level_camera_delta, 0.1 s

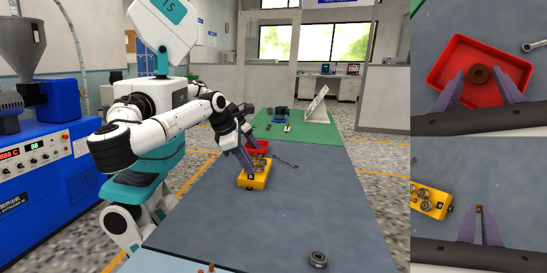R 142 337 797, 48 84 25, -11 34 -93, 12. L 280 471 1411, 55 82 15, 26 0 -97, 60. Base. Camera 497, 0 28 96, 100 0 0

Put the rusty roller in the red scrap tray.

R500500500500500500488 L500485499 B500500500
